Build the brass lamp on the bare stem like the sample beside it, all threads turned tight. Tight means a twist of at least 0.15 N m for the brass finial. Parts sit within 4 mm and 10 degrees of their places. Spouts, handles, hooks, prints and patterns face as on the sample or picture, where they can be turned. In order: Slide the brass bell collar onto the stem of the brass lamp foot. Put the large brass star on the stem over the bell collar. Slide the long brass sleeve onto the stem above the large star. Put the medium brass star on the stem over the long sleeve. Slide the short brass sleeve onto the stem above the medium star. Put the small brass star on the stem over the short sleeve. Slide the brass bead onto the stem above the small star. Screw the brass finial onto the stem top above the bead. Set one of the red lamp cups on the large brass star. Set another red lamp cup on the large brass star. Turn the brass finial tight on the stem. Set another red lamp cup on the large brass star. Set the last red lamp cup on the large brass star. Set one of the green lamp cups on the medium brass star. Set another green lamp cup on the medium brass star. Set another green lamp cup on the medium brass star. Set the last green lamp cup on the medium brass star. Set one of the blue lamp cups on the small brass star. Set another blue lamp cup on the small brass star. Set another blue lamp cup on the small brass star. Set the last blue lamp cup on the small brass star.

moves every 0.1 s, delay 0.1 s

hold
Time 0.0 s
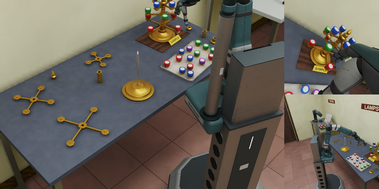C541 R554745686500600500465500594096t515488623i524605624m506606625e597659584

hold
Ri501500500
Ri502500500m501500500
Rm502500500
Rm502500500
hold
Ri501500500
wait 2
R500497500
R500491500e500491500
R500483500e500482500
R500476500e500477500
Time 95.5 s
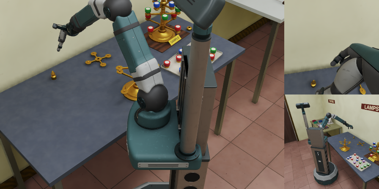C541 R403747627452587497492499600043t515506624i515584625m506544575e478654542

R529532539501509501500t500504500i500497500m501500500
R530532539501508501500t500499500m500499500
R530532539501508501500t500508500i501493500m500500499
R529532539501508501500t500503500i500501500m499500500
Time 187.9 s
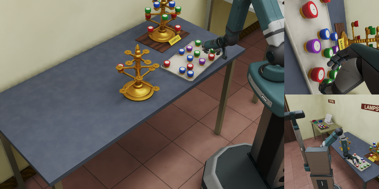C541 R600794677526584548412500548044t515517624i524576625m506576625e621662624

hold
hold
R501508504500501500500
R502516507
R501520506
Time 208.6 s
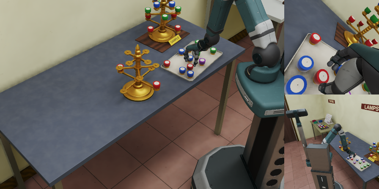C541 R567796656500600500443500582044t515517624i523576625m506576625e600657614

R500514500t500506500i500495500m500495500
R501509499t500502500i500499500m500500501
R500504500t500508499i500497500m500497500
Rt500504500i500496500m500496500
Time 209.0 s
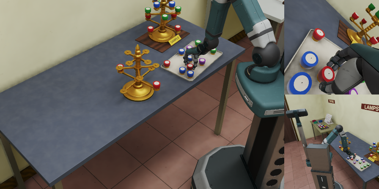C541 R567801656500600500443500582038t515521624i523574625m506575625e597662619

R500500500m500495500
Rt500499500i500501500m500496500
Rt500498500m500495500
R500498500t500505499i500497499m500498499
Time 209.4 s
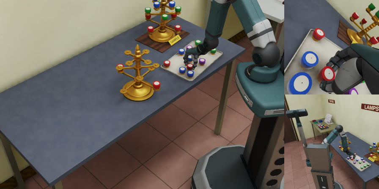C541 R567801656500600500443500582034t515522624i524573625m506570625e597662619

R500487500t501513498i500493499m500496499
R498474499
R491467496500498500500t501510498i500496500m500497499
R482467493500495500500t501510498i499494499m500495498
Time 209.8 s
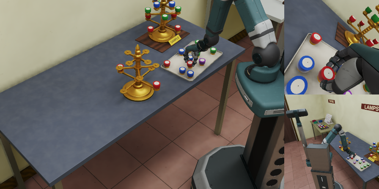C541 R567794656500600500443500582031t515525624i524571625m506570625e600658615

R468472488500491500500t501512497i499493499m500494498
R455478483500488500500t501514496i499492498m500493497
R449483480500487500500t501516496i499491498m500492497
R447486479500488500500t501518495i499490498
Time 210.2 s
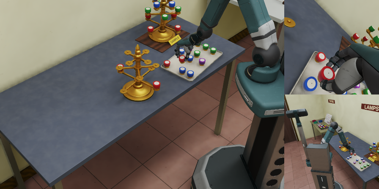C541 R549782649501600500430500572030t515525624i524571625m507569625e599651602

R447488478500488501500
R446489477500489501500
R446491477500489500500
R448493478500490500500
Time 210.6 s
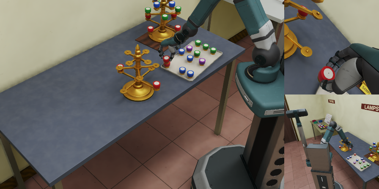C541 R527778641500600500419500559030t515525624i524570625m507569625e592652597

R456497481500492500500
R467501485500494501500
R482502491
hold
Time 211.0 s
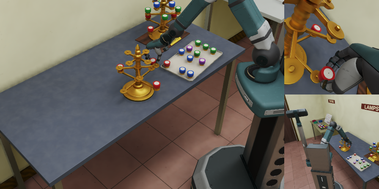C541 R513778635500600500414500551030t515525624i524570625m507569625e586655596

R499499498500500500500
hold
hold
R500502501498504502500
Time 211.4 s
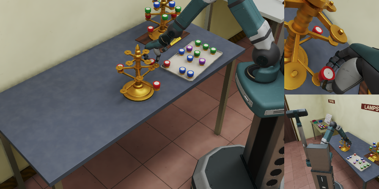C541 R513777635500600500414500551030t515525624i524570625m507569625e586655596

R501503501496507503500
R501504501495510504500
R501504502494511505500t503518495
R501505502495509504500
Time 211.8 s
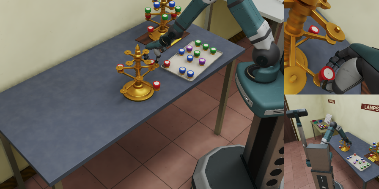C541 R513779635494600493421499562030t515525624i524570625m507569625e585656597

R501505501497505502500
R501507500499502501500
R501508500
hold
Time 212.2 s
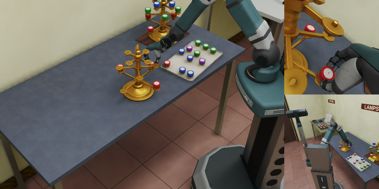C541 R513782635491599491424499566030t516525624i524571625m507569625e584658598

R500502500
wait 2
R500501500t501513497i499492498m499494498
Rt500504499i499497499m500498499
R500500500t500499500i500501500m500501500
R500498500t500497500i500504500m500504500
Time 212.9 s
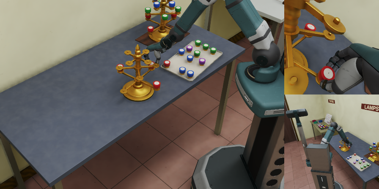C541 R513782635491599491424499566031t516524624i524571625m506569625e584658598

R500488500t500496500i500506500m500505500
R501478501t500491500i500509500m500509500
R506481507503498499500i500506500
R511492515506495497500t500498500i499500500m500502500
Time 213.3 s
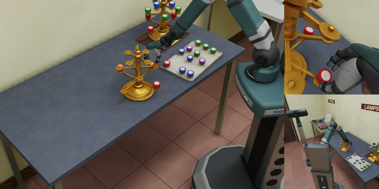C541 R513776636491599492424499565045t516518624i524578625m507577625e588654596

R517504524509492495500i500497500
R523512530512490493500
R526518532513489492500i500499500
R526520533513489492500
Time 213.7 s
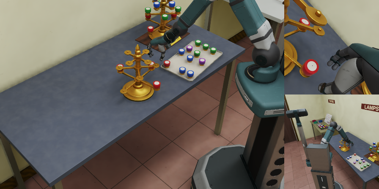C541 R522779646500600506417497555045t516517624i524577625m506577625e589656601

R526522532513489492500
R526524530512489492500
R521526524510492493500
R515526517507494495500
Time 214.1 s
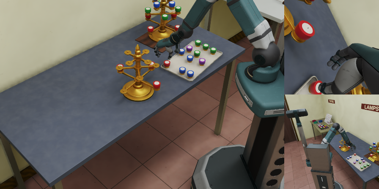C541 R533788660509597524409499541044t516517624i524577625m506577625e588662610

R508517509
hold
R501500501
R501499501500500500500
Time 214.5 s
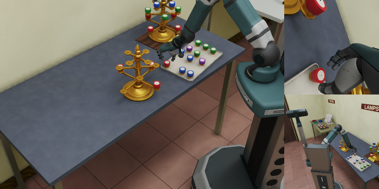C541 R535794663511595529407500537044t516517624i524577625m506577625e586664612

R500501501
R500508500
R500516500
R500518500
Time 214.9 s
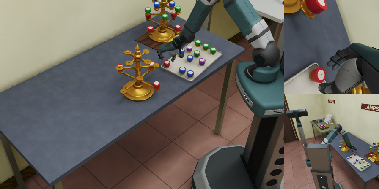C541 R536796663512595529407500537044t516517624i524577625m506577625e585667614

R500516500t499505500i500494500m500495500
R500510500t499501500i500499500m500500501
R500504500t500507499i500497500m500497500
Rt500504500i500495500m500496500
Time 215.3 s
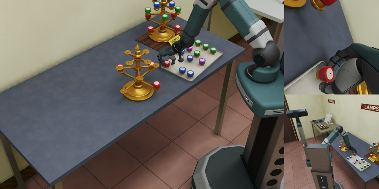C541 R536802663512595529407500538040t515520624i524574625m506575625e583670616

Ri500495500m500495500
Rt500502501i500498500m500495500
Rt500498500i500501500m500496500
R500498500t500501500i500499500m500499500
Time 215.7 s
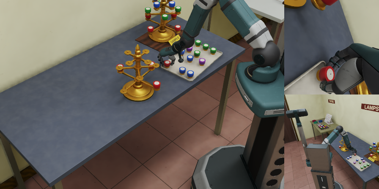C541 R536802663512595529407500538033t515522625i524571626m506570625e583670616

R500486500t501508498i499494499m500497499
R500472499t501516497i499492498m500495498
R498461491500498500500t501509498i499495499m500497499
R497456482500497500500t501509499i499494499m500497500
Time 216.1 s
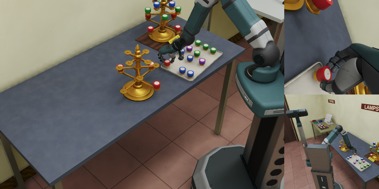C541 R536796663512595529407500537030t515524624i524571625m506568625e586666613

R495455473500495500500t501510498i499491498m500498499
R493457465500493500500t501512497i499490498m500497499
R492459461500492500500t501514497i499489498m500496499
R491461459500492500500t502516496i499489498m500495499
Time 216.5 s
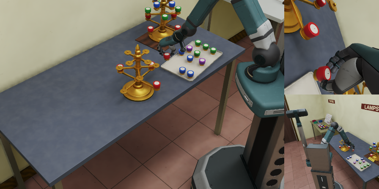C541 R533776651509595530404500529029t515525624i524571626m506567624e596650597

R490462458499491500500t502517495i498488497m500494498
R489463457499491499500
R488465456499490499500t502519495i498486497m499493498
R486466455500489500500
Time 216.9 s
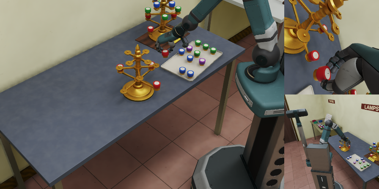C541 R530762636506595531402500518028t515525624i524571626m507566625e604644587

R483467455500489500500
R480469454499489500500
R476473454499488500500
R473477454500488500500
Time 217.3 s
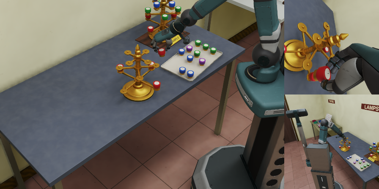C541 R522746615500595531400500500028t514526624i524571626m506566625e614639576

R468485454500488500500
R464494454499488500500
R460506458499489500500
R458516462499491501500
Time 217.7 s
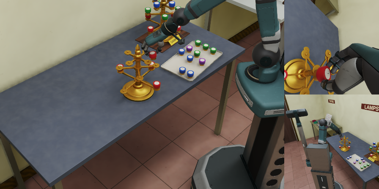C541 R508741597495595531401501483028t514526624i524571626m506566625e608641574

R457525469500493501500
R457531477500494500500
R457536485500496500500
R459540493
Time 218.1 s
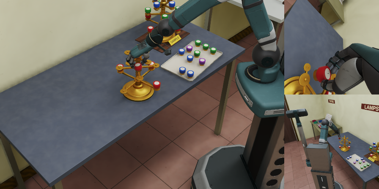C541 R493750587493595530403501474028t514526624i524571626m506566625e594646573

R466546500
R475549505500501501500
R485545507t504518495i498486496
R493536506500501501500
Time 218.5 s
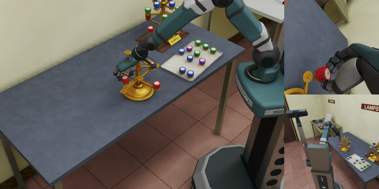C541 R479768587493595530404501473028t514526624i524571626m506566625e575658575

R498521503
R500508501
hold
hold
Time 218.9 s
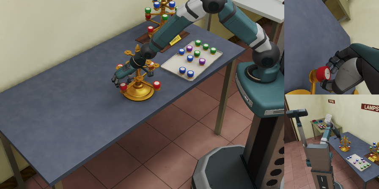C541 R477778589492595530404500474028t515525624i525570626m506565625e569664576

R501500500501499503500
R502501500503498507500
R503501500504497509500
R503501500504496509500
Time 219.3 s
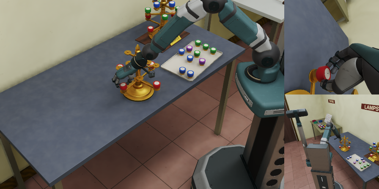C541 R477778589485594532404495472028t515525624i525570626m506565625e570664576

R502502500504497507500
R501503500502498504500
R500506501
R499507501t502519495i497485496m501494498
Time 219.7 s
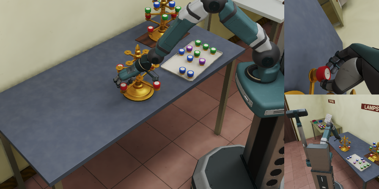C541 R478779589476590536406488468028t516525624i525570626m506565625e569664576

R499505501500500500500
hold
hold
Rt501514496i498489497m500496498
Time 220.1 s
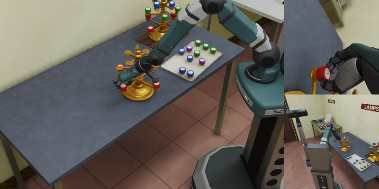C541 R477781589476590536406488468028t515525624i524570626m506565625e569665576

R501501499t500505499i499496499m500499499
Rt500499500i500501500m500501500
R500500500t500497500i500503500m500503500
Rt500495500i500505500m500505501
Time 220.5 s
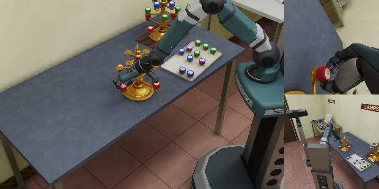C541 R478781589476590536406488468031t515523624i524572626m506566624e569665576

R499498500t500490500i500509500m500514501
R500486500t500492500i500506499m500511500
R501472499t500497500i500501500m500505500
R503461496498501501500t500501500
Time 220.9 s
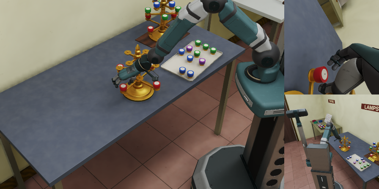C541 R477775589476590536406488468048t515515624i524579625m506578625e572662576

R506457493495503500500i500497500
R516455493492506500500
R528456496490509501500
R540462503490511501500
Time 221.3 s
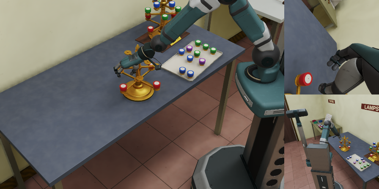C541 R484757586478593528404484477044t515517624i524576625m506577625e586650574

R546470511490512501500
R548478520490514501500
R548484527491516501500
R544491531491517501500
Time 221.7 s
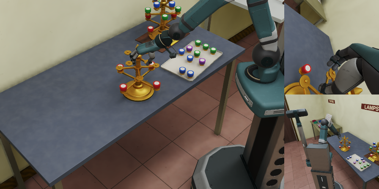C541 R501747591480596520402480496044t515517624i524576625m506576625e602642574

R540497534492517501500
R535502537492518501500
R532505540493518501500
R530508541493518501500
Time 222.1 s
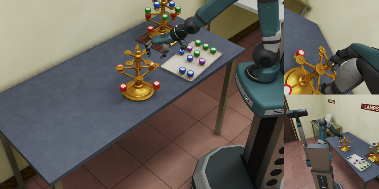C541 R519746606481597512406479527044t515517624i524576625m506576625e616639574

R529510541494518502500
R528513541494518502500
R528514541494519503500
R528515540494519503500
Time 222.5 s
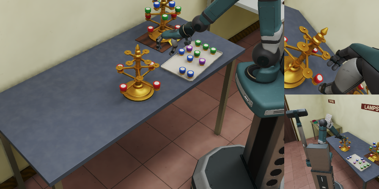C541 R531751621480598507417479552044t515517624i524576625m506576625e617639577

R528515540494518503500
R528515541495518503500
R528516541495519503500
R529516540495519504500
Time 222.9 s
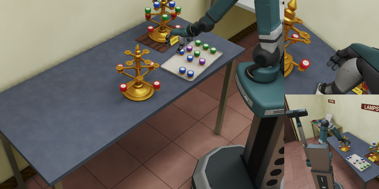C541 R542757636477597505435481574044t515517624i524576625m506576625e615640583

R530517539495519504500
R530517539495518504500
R530516540496518504500
R531516540496519505500
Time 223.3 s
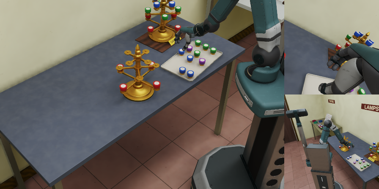C541 R553763651471596504458484589044t515517624i524576625m506576625e612642591

R532516539496519505500
R533517539496518506500
R533517540497518506500
R533517541497518506500
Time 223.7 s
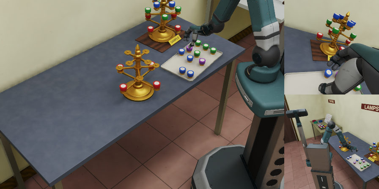C541 R565770667464593507485487598044t515517624i524576625m506576625e612647603

R534518540497518506500
R535518541497519507500
R536519542497519507500
R536520542497518507500
